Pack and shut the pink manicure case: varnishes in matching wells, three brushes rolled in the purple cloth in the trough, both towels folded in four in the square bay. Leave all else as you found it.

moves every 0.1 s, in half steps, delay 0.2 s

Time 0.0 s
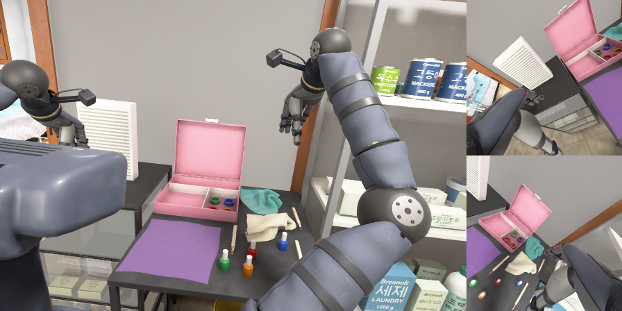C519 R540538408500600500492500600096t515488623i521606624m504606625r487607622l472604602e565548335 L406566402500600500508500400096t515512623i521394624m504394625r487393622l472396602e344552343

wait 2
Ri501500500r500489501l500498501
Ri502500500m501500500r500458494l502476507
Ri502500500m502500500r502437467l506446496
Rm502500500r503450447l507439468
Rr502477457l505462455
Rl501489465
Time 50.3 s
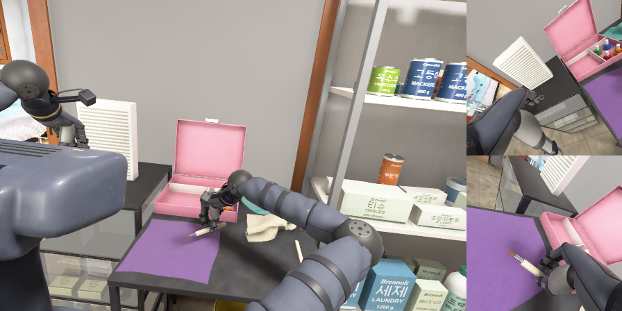C519 R491625427500600500441500581007t516535625i524558625m507557626r490542556l478542551e568578357 L406566402500600500508500400096t515512623i521394624m504394625r487393622l472396602e344552343

R467500494500538500500
R467500494500536500500
R467502494500536500500
R468502493500538500500
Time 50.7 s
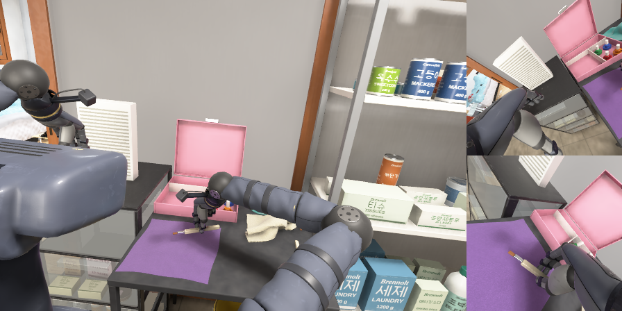C519 R484625426500600500465500594007t516535625i524558625m507557626r490542556l478542551e562572361 L406566402500600500508500400096t515512623i521394624m504394625r487393622l472396602e344552343

R468500493502538499500
R467502494502536499500
R469508495500534500500
R474518494500530500500e456484524
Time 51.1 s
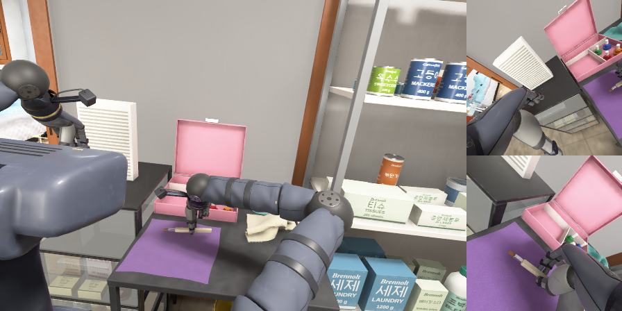C519 R477625425500600500492500600007t516535625i524558625m507557626r490542556l478542551e553567367 L406566402500600500508500400096t515512623i521394624m504394625r487393622l472396602e344552343

R483526497500518500500e471496518
R494528499i498492497m499492497r500501500e487502509
R500520500e498506504
hold
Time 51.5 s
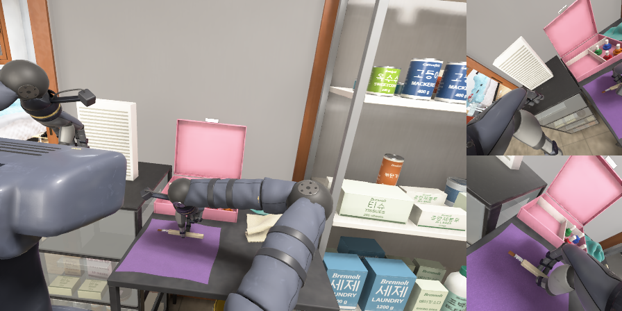C519 R474630424500600500506500600007t516535625i524558625m507557626r490542556l478542551e547566371 L406566402500600500508500400096t515512623i521394624m504394625r487393622l472396602e344552343

hold
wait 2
R500502500500498500500
R501506502500496500500
R501510502500494500500
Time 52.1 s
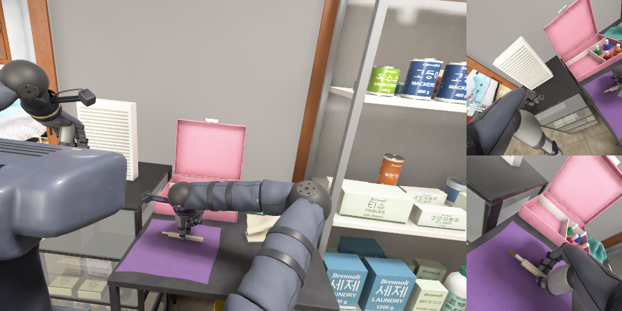C519 R473631424500600500506500600007t516535625i523558625m507557626r490543556l478542551e547566371 L406566402500600500508500400096t515512623i521394624m504394625r487393622l472396602e344552343

R500508500500494500500
R500504500500496500500
hold
hold
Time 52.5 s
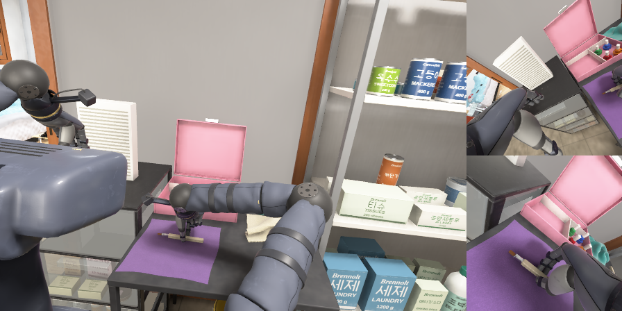C519 R474633424500600500502500600007t516535625i523558625m507557626r490543556l478542551e548567371 L406566402500600500508500400096t515512623i521394624m504394625r487393622l472396602e344552343

Rt501512496i499494498m499494497
Rt500504499i500498499m500498499
Rt500499500i500501500m500501500
Rt500498500i500502500m500502500
Rt500497500i500503500m500503500
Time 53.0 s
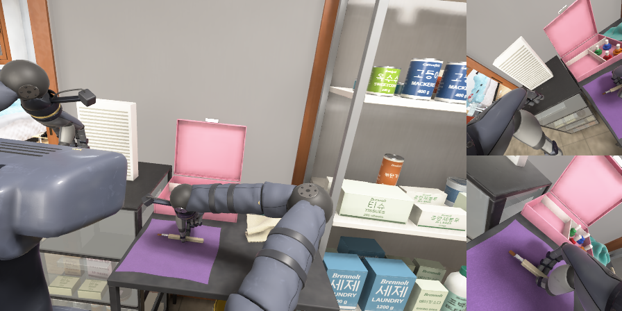C519 R474633424500600500502500600008t516534625i524558625m507557626r490543556l478542551e548568371 L406566402500600500508500400096t515512623i521394624m504394625r487393622l472396602e344552343

Rt500496500i500504500m500504500
Rt500496500i500505500m500506500r500499502l501498502
Ri500503500m500505499r500498506l500499503
Rt500499499m500502499r500499504l501498505
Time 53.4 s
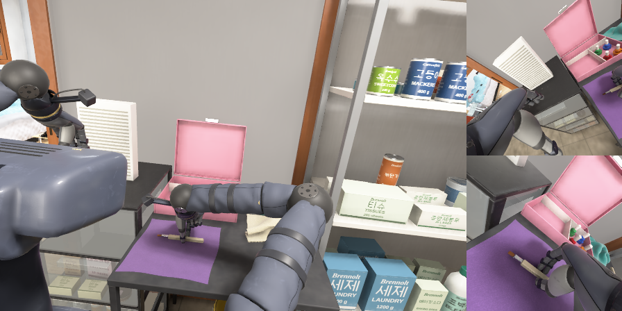C519 R474633424500600500502500600016t516530625i524562625m507561626r490543556l478542551e548568371 L406566402500600500508500400096t515512623i521394624m504394625r487393622l472396602e344552343

Rr500499503l500499503
Rr500500502l501498503
Rt499500500l500499503
Rr500500502
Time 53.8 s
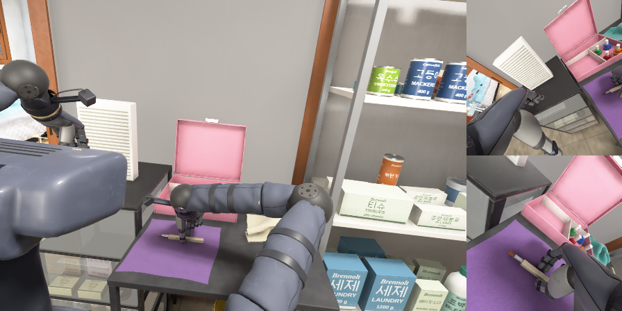C519 R474633424500600500502500600020t515529624i524564625m507564625r490541562l479539557e548568371 L406566402500600500508500400096t515512623i521394624m504394625r487393622l472396602e344552343

Rr500500502
Rr500500502l500500502
R500496500t500498500i500502500m500502500r500500502
R500480500
R502462499t500499500
R510450498500494500500
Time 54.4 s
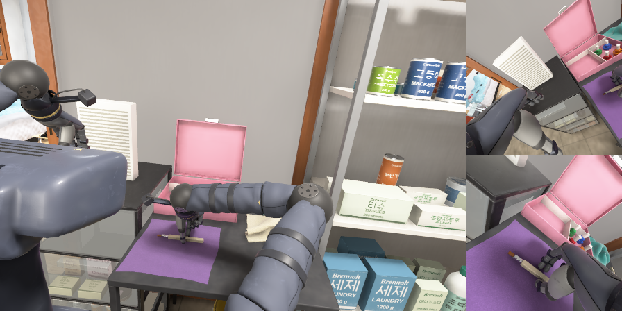C519 R474631424500600500502500600023t515527624i524566625m507566625r490541565l478539560e548567371 L406566403500600500508500400096t515512623i521394624m504394625r487393622l472396602e344552343

R522450497500488500500
R545466495500478500500e551502461
R565486491498470501500e570518450
R575496491498466501500
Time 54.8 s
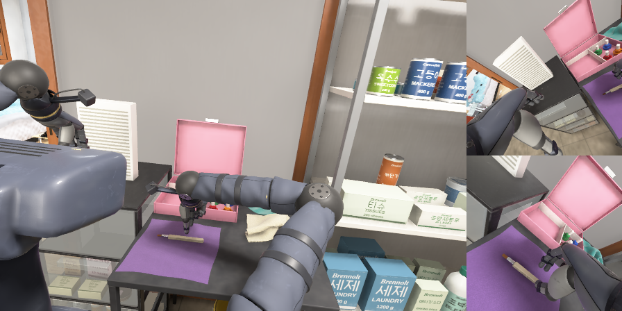C519 R479622424500600500493500600024t515527624i524566625m507566625r490541565l478539560e554565365 L406566402500600500508500400096t515512623i521394624m504394625r487393622l472396602e344552343

R575500491500466500500
R573500493500466500500
R572500491500464500500
R573498493500464500500
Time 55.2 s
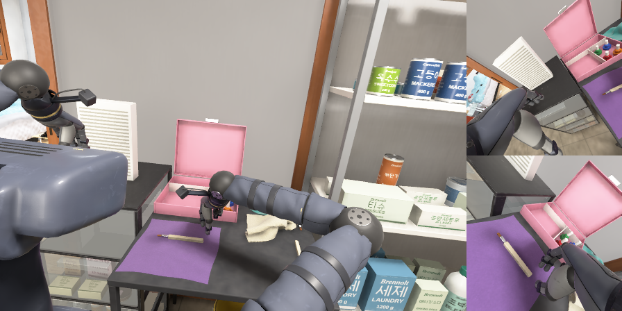C519 R495621422500600500468500595024t515527624i524566625m507566625r490541565l478539560e570574353 L406566402500600500508500400096t515512623i521394624m504394625r487393622l472396602e344552343

R573498493500466500500
R573498493500466500500
R573500493500464500500e526526460
R573498493500464500500e521520463
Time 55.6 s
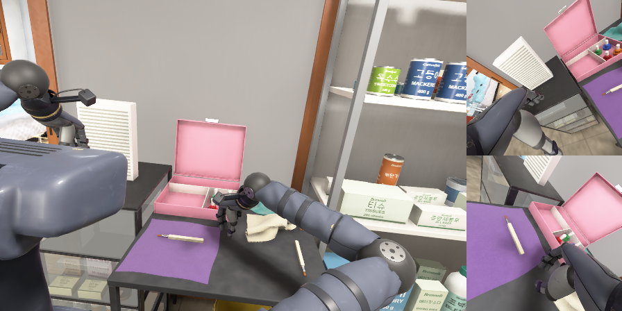C519 R511621420500600500445500583024t515527624i524566625m507566625r490541565l478539560e579583343 L406566402500600500508500400096t515512623i521394624m504394625r487393622l472396602e344552343

R575498491500464500500
R574500490499464498500
R573500493499466498500
R573498493502466499500
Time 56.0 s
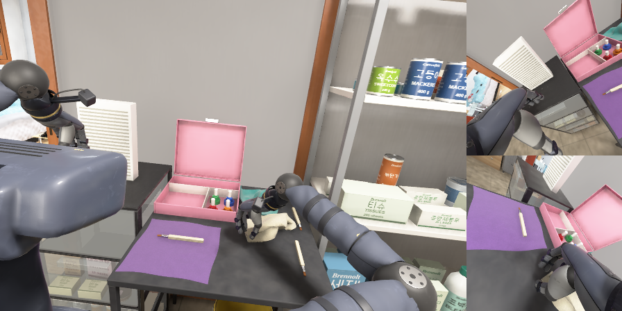C519 R527621418499600500425500566024t515527624i524566625m507566625r490541565l478539560e583587336 L406566402500600500508500400096t515512623i521394624m504394625r487393622l472396602e344552343

R572498491502464499500
R573500493500464500500
R573500493499464498500
R573498493499466498500
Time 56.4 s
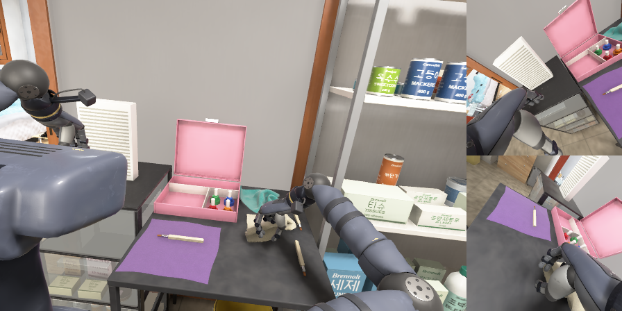C519 R542621416499600500410499544024t515527624i524566625m507566625r490541565l478539560e584590334 L406565402500600500508500400096t515512623i521394624m504394625r487393622l472396602e344552343

R570500492499466498500e493490517
R569506493500466500500e491488519
R563514495500470500500
R547522497499476498500
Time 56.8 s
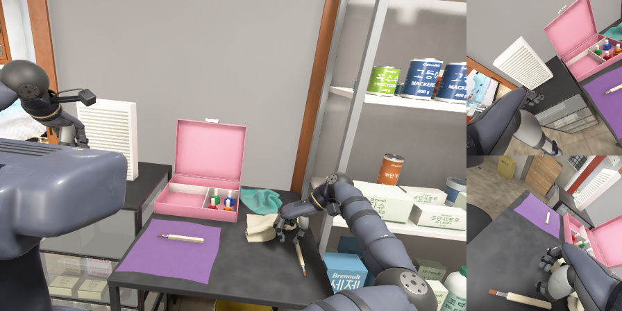C519 R558621415499600500402499520024t515527624i524566625m507566625r490541565l478539560e583588337 L406565402500600500508500400096t515512623i521394624m504394625r487393622l472396602e344552343

R530524498499484498500
R516516498500492497500
hold
R500500500500500500500
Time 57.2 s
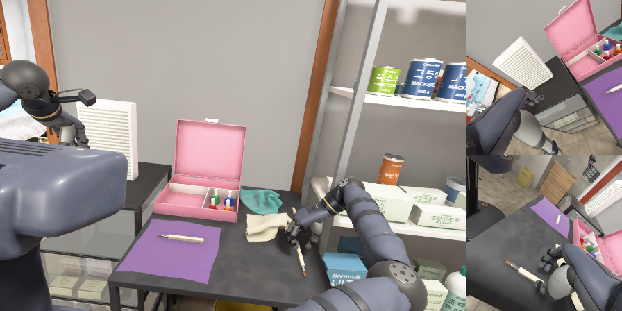C519 R566625414500600500400500507024t515527624i524566625m507566625r490541565l478539560e582589340 L406566403500600500508500400096t515512623i521394624m504394625r487393622l472396602e344552343

hold
hold
R499510498
R499520498
R500526500
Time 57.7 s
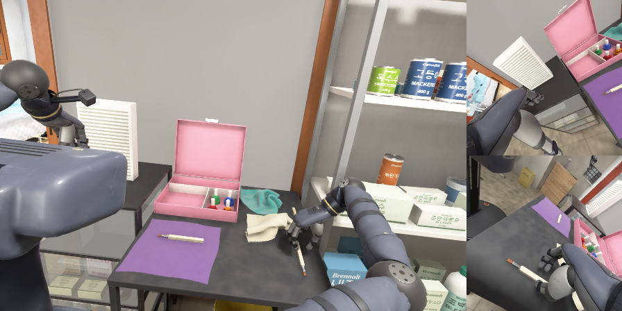C519 R566626414500600500400500507024t515527624i524566625m507566625r490541565l478539560e582589340 L406566402500600500508500400096t515512623i521394624m504394625r487393622l472396602e344552343

R500526500
R500524500
R500522500
R500514500
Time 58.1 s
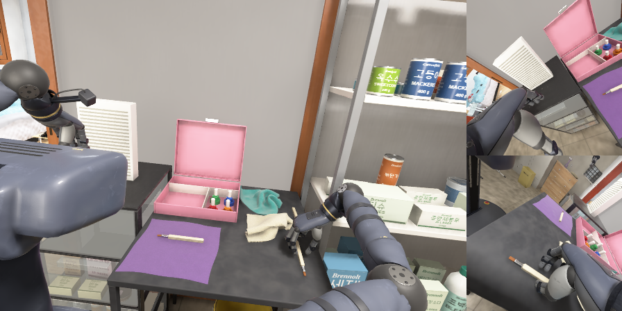C519 R566631414500600500400500507024t515527624i524566625m507566625r490541565l478539560e582591339 L406566402500600500508500400096t515512623i521394624m504394625r487393622l472396602e344552343

hold
hold
Rt500504500i500496500m500496500
Rt500505500i500495500m500495500
Ri500495500m500495500
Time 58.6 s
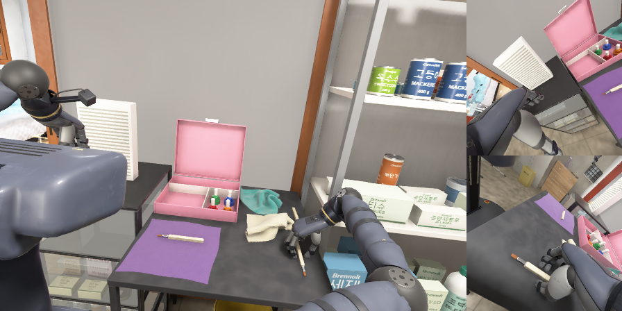C519 R566634414500600500400500507023t515527624i524566625m507566625r490541565l478539560e582591339 L406566402500600500508500400096t515512623i521394624m504394625r487393622l472396602e344552343

Rt500504500i500495500m500495500
Rt500504500i500495500m500495500
Rt500504500i500495500m500495500
Rt500502500i500494500m500494500
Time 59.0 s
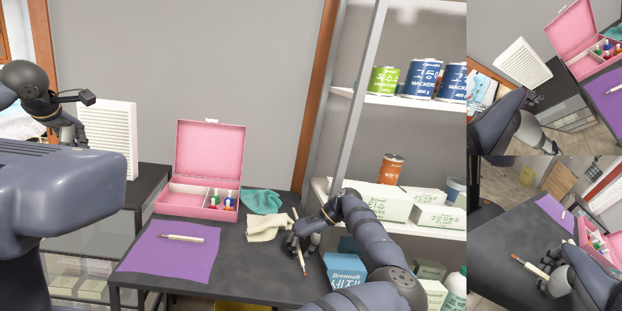C519 R566634414500600500400500507012t515533624i524560626m507560625r490541565l478539560e582591339 L406566402500600500508500400096t515512623i521394624m504394625r487393622l472396602e344552343

Rt500503499i500498499m499498499
Rt501509497i499497498m499497498r500500499l501501498
Rt502516495i498495498m499495497r500500497
Rt502516495i498494498m500494497l501500497
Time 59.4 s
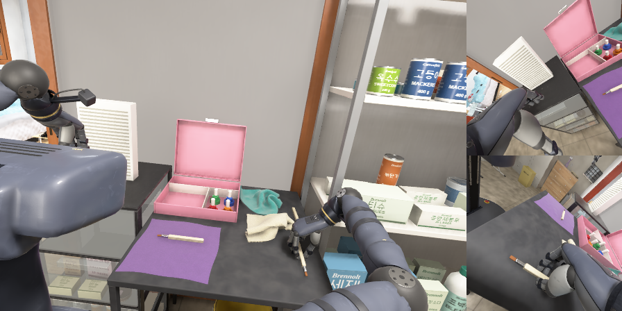C519 R565634414500600500400500507009t515532625i524556626m506557626r490541565l478539560e582591339 L406566402500600500508500400096t515512623i521394624m504394625r487393622l472396602e344552343

Ri499493497r500500497l501500497
Ri499492497m500493497r500500497
Rl500500498
Rr500500497l500500498
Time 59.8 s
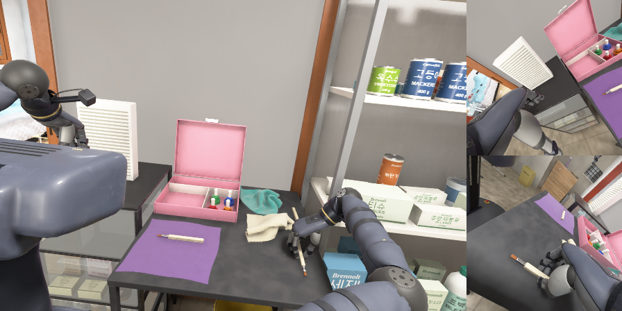C519 R566634414500600500400500507007t515535624i524557625m507557625r490541562l479539556e582591339 L406566402500600500508500400096t515512623i521394624m504394625r487393622l472396602e344552343

R500498500
R500488500r499501497l500501498
R498478501
R497472500
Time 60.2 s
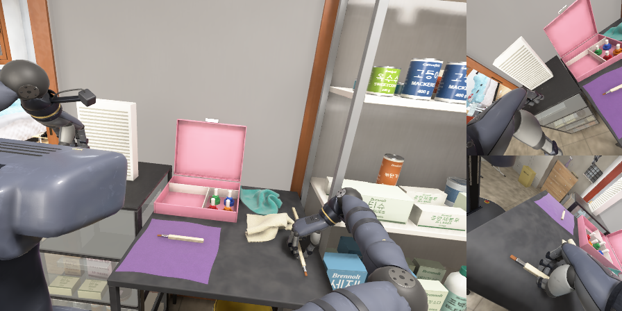C519 R566633414500600500400500507007t515534624i524557625m507557625r490541558l479540554e582591339 L406566402500600500508500400096t515512623i521394624m504394625r487393622l472396602e344552343

R497472500r500501498l500501498
R493470500
R484468502500504500500
R461474503500512500500
